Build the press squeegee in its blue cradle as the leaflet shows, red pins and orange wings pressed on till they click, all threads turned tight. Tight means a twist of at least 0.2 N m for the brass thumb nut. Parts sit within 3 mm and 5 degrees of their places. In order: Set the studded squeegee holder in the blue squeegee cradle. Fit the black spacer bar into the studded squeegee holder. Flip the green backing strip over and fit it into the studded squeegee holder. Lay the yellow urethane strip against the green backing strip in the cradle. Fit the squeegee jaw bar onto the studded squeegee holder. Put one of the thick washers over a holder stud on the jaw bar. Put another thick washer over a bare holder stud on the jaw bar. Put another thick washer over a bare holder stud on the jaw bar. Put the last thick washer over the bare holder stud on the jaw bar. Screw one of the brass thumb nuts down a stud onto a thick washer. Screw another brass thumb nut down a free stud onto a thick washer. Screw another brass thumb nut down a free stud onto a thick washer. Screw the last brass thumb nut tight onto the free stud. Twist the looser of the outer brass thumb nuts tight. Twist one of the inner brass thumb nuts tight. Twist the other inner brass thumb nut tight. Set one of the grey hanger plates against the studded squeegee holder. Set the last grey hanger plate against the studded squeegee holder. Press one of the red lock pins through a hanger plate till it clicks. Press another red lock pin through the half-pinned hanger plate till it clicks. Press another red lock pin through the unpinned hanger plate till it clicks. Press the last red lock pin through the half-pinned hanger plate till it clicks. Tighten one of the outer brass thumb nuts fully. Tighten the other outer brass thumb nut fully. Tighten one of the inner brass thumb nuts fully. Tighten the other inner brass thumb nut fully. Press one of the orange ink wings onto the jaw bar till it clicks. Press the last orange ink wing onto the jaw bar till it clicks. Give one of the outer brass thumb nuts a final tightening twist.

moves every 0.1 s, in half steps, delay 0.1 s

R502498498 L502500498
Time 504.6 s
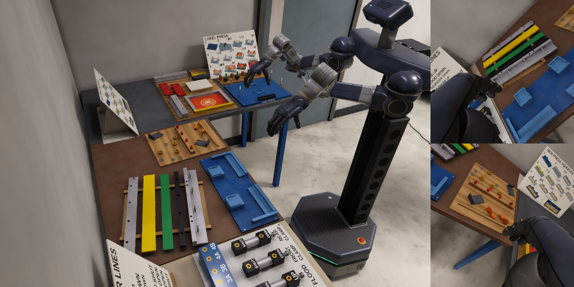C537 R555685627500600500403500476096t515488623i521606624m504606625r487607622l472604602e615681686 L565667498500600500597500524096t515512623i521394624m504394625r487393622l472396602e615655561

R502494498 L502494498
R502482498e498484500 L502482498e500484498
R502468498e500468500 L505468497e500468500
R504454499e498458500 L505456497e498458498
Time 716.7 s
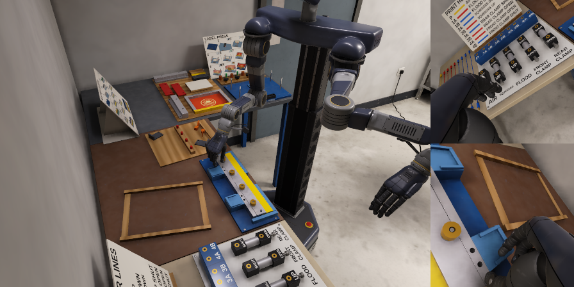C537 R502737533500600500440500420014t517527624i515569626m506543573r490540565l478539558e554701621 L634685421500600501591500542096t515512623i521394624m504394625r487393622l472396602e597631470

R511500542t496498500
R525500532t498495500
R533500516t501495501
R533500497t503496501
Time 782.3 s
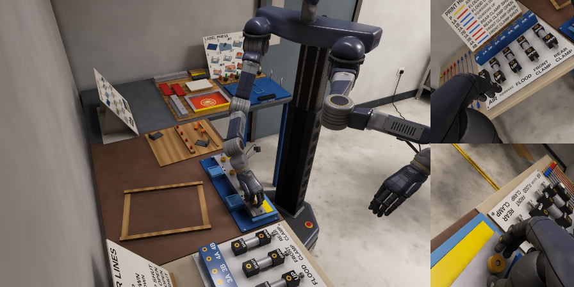C537 R537737472500600500559500419033t515523624i523571625m506571625r490540566l479540559e527685569 L634684421500600500591500541096t515512623i521394624m504394625r487393622l472396602e597631470

hold
hold
Rt500504500i500497500m500496500
Rt500505500i500496500m500495500
Rt500505500i500496500
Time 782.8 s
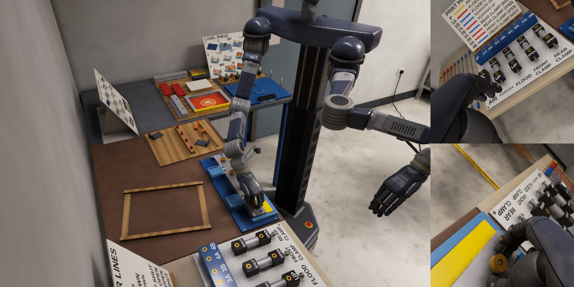C537 R537738472500600500559500419032t515523624i523570625m506570625r490540566l479540559e528686569 L634684421500600500591500541096t515512623i521394624m504394625r487393622l472396602e597631470

Rt500505500i500496500m500495500
Rt500504500i500496500m500495500
Rt500504500i500496500m500495500
Rt500502500i500501500m500501500
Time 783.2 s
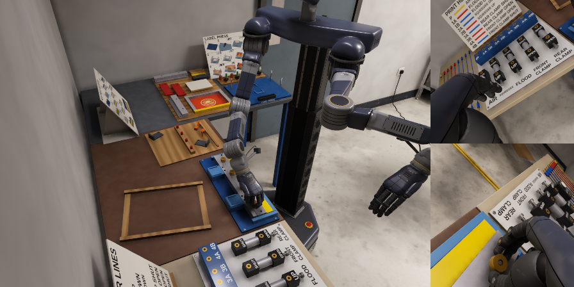C537 R537738472500600500559500419020t515530625i523566625m506564626r490540566l479540559e528686569 L634684421500600500591500541096t515512623i521394624m504394625r487393622l472396602e597631470

Rt501513496i499494498m500494497r500500499l500500499
Rt503527490i498487496m499487494r500500497l500500497
Rt504535483i498481493m499481491
R501498503500502500500r500500497
R501496503500516500500t505534484i497481493r500500497l501500498
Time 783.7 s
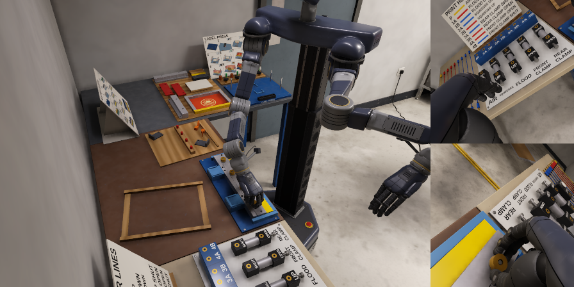C537 R537739472500600500559500419016t515533624i524564625m505563625r490540563l479540557e528686569 L634684421500600500591500541096t515512623i521394624m504394625r487393622l472396602e597631470

R501496503500530500500m500482492l501501498
R501496503500536500500r500500497l501501498
R499496502500536500500r500500497l500500498
R499496502500536500500t509534484m498481491l500500498
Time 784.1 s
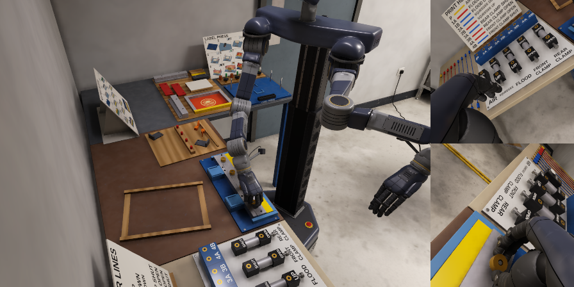C537 R538738472500600500543500410015t512533624i523563625m507563625r490540560l479540555e529688572 L634684421500600500591500541096t515512623i521394624m504394625r487393622l472396602e597631470

R499496504500538500500
R499496504499538502500t513535483i498484494m499480490r500501498l500501498
R499496502499534502500
R501496503500522500500
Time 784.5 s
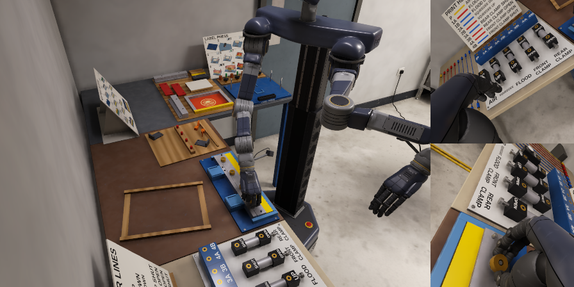C537 R538739472500600500517500401013t508534623i524562625m504561625r491540558l479541552e532691576 L634684421500600501591500542096t515512623i521394624m504394625r487393622l472396602e597631470

Rt515534483i495483493m499483491r499501499l500501499
hold
Rt517534483i495482493m498482491r499502499
R502496505500502500500
R502496505500510500500
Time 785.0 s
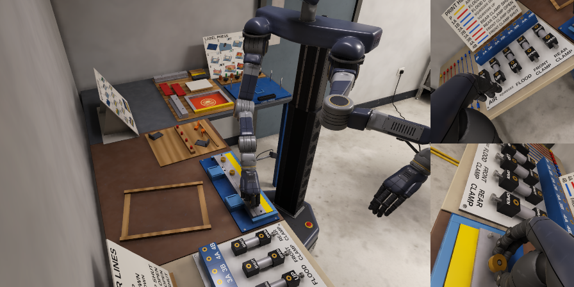C537 R537739472500600500507500400013t508534623i525563625m507562625r490541556l478542551e534692576 L634684421500600500591500541096t515512623i521394624m504394625r487393622l472396602e597631470

R502496505500518500500t518534483r500501500
R503496503500522500500
R503496503500520500500t519534482i496481492
R503496503500512500500
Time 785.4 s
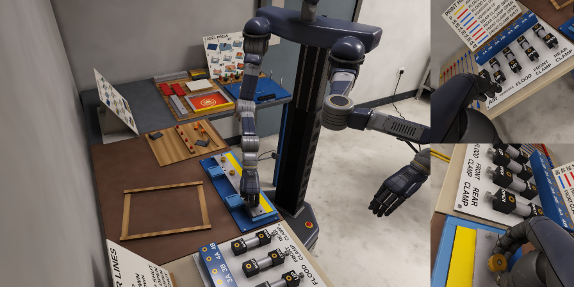C537 R537738472500600500497500400013t509534623i525563625m507561625r490543556l478542551e535692577 L634684421500600500591500541096t515512623i521394624m504394625r487393622l472396602e597631470

Rt521534482i495480492
hold
hold
R505496504501514498500
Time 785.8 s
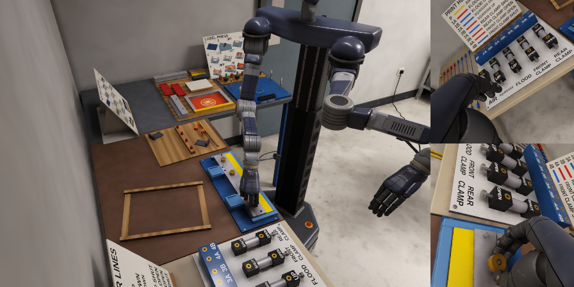C537 R537738472500600500492500400013t510534623i525563625m507561625r490543556l478542551e535693577 L634684421500600500591500541096t515512623i521394624m504394625r487393622l472396602e597631470

R505498504501528498500
R505498504500534500500
R508496503500534500500t518535481m498488493
R513496500500530500500i497476490m500502502
